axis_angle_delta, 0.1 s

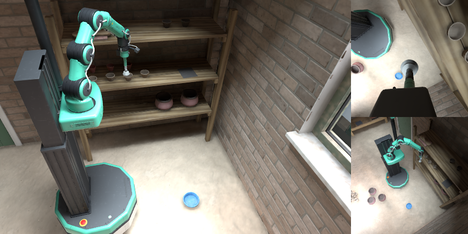R 315 386 964, 0 0 -100, 48 88 -1, 40. Camera 227 -1022 1847, 23 71 -67, 96 -26 5

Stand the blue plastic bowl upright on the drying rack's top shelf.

position: 0.0 0.0 -1.9
